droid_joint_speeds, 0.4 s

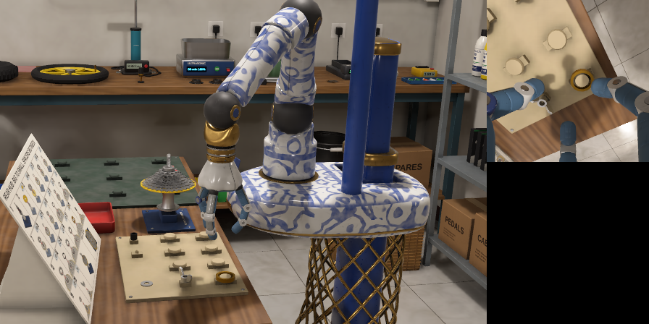R joints -79 33 -32 100 21 53 -80, 326 389 115, 0 0 -100, -48 87 0, 54, tips 0 -35 146, 31 17 147, -30 18 147. Torso joints 517. Base. Camera 624 1814 689, -23 -93 -28, -97 22 4

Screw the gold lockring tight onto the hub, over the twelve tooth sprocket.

[0.10, 0.17, 0.21, -0.07, 0.02, -0.16, -0.63, 0.62, 0.000, 0.000, 0.000, 0.000, 0.000, 0.000, 0.000, 0.000, 0.000, 0.000, 0.000, 0.000, 0.000]
